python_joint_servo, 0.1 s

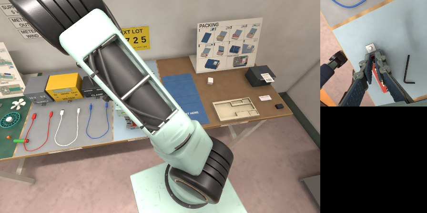R joints -38 42 -23 124 46 22 86, 397 121 54, 0 1 -100, 95 -32 -1, 9. Torso joints 430. Base. Camera -13 111 754, 52 -19 -83, -35 -94 0
arm.servo_j([-0.663, 0.738, -0.400, 2.168, 0.807, 0.387, 1.493])
arm.gripper.move(0.009)
torso.move(0.430)
base.move(0.000, 0.000, 0.000)

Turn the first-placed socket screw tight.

arm.servo_j([-0.756, 0.768, -0.506, 2.171, 0.956, 0.427, 1.859])
arm.gripper.move(0.000)
